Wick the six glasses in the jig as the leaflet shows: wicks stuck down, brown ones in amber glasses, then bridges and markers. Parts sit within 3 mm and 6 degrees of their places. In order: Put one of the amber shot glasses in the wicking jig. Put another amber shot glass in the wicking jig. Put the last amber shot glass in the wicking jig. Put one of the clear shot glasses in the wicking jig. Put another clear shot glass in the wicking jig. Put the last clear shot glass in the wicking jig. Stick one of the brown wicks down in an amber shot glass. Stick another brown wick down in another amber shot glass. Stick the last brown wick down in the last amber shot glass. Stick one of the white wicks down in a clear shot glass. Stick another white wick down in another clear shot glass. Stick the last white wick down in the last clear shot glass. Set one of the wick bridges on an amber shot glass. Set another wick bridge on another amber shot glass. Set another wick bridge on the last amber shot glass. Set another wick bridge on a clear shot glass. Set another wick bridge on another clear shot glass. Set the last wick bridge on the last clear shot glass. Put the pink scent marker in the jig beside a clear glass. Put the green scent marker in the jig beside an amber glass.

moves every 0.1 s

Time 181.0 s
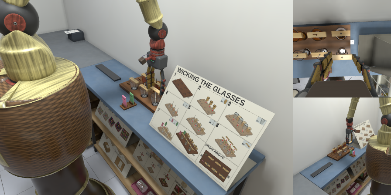C534 R511639473500600500561500421071e466477452

hold
R499501500
R498503499
R498506499
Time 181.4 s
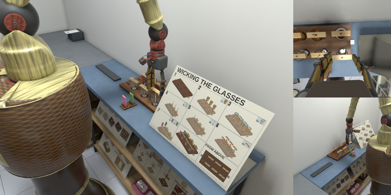C534 R511640473499600500561500421071e466477453

R499507500500500500500
R499511500
R499513500
R498511499
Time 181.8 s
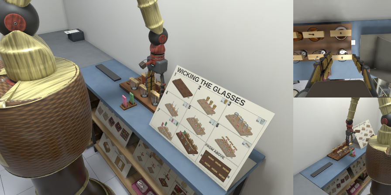C534 R511645473499600499561500421071e469481454

R499505500500500500510
R499501500
hold
hold
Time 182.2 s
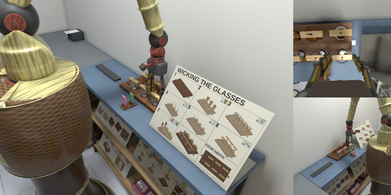C534 R511647473499600499561500421075e470483454

hold
hold
hold
hold
R497490499
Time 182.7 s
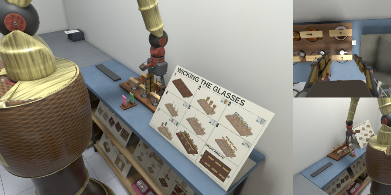C534 R511647473499600499561500421082e470483454

R495482500500500500460
R486479500500498499460
R477483499500495500460
R479490499500489500500
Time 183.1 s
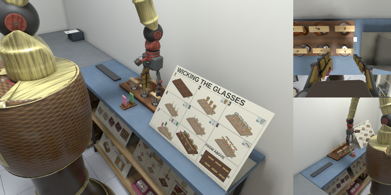C534 R504639473499600499565500424081e464476453

R487495500500484500500
R490498500500482501460
R490497500500482501460
R488497499500481500460
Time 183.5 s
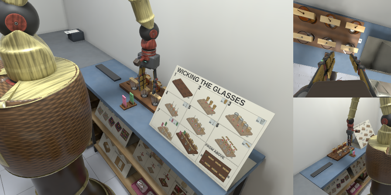C534 R501639473499600499581500441055e462474453

R486498499500481500463
R485498499500481500500
R486497500500482500500
R485498500500482500500
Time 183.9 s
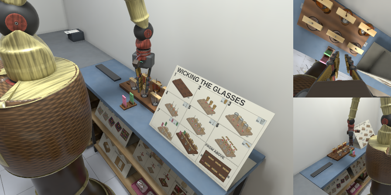C534 R495638472499600499595500469018e459473453

R485498500500481500500
R483499499500481500500
R483499499501481500500
R483499499500482500500
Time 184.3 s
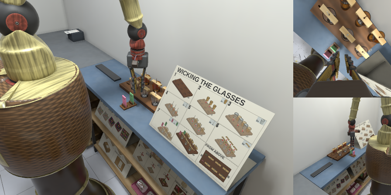C534 R488639472499600500600501496018e456471454

R485499499500482500500
R487499500500481500500
R487499499500481500500
R488499499500482500500
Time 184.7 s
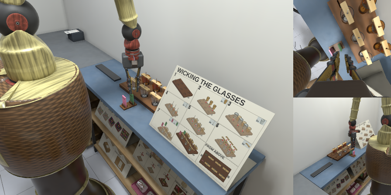C534 R483639472500600499597500523018e454470455

R489500499500482500500
R489500499500481500500
R489500500501481500500
R489500500501482500500
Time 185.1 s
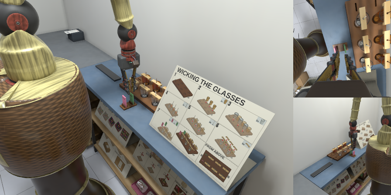C534 R479639472500600500587500549018e452470455

R487501499500485500500
R482504499500491500500
R479508499
R485509499
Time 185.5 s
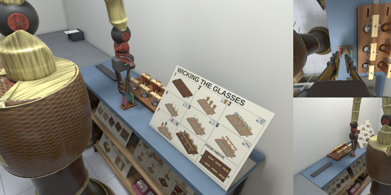C534 R473641472500600500581500559018e450471457

R493507499
hold
hold
hold
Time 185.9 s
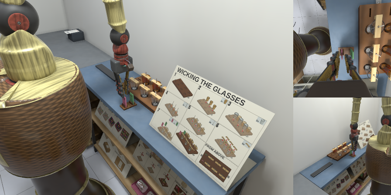C534 R471644472500600500581500558018e451472458

hold
hold
hold
R499505499
R499511499
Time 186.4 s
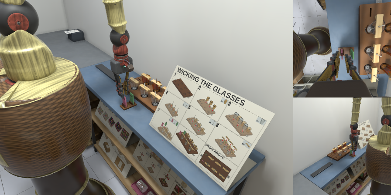C534 R471644472500600500581500558018e452473458

R499515499
R500514500500499500500
R499510499
R499505499
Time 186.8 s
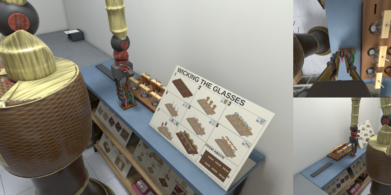C534 R471651472499600500581501559018e455478461

hold
hold
R500498499500500500482
hold
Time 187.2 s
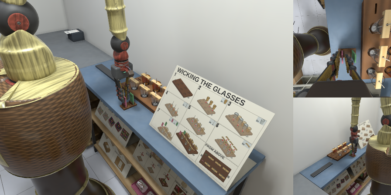C534 R471651472499600500581501559018e455479461

hold
hold
hold
hold
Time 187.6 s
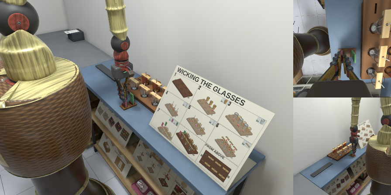C534 R471651472499600500581501559005e455479461

hold
hold
R499497500
R499489500
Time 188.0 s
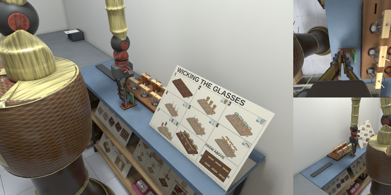C534 R471651472499600500581501559004e455479461

R499480501
R500471510
R500467522
R500468538
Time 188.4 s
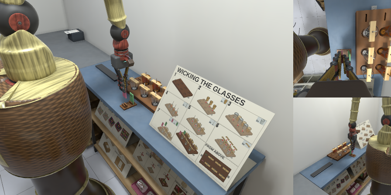C534 R471639478500600500581500559004e448470459

R500473548500499501500
R501476554
R501477554
R501478554501499500500
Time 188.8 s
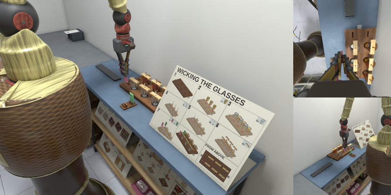C534 R472629500500600499580501560004e441466466

R500482552
R500494547501499501500
R500509540501499501500
R501529529
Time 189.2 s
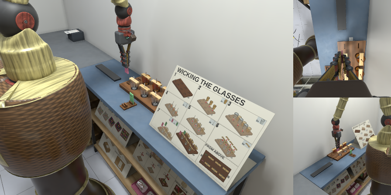C534 R472628518499600498579501561004e439468476

R501542519
R500542508
R500532501
R500520498
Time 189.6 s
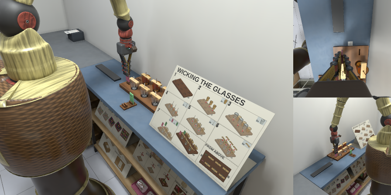C534 R472645524499600499579501561004e444481485

R500511498
R500504498
hold
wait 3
R501498498
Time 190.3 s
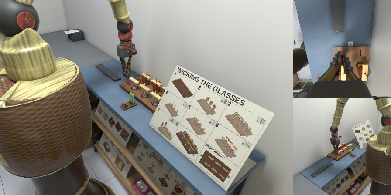C534 R472648523499600500579501561004e445483486

R501498497
hold
hold
R500499499
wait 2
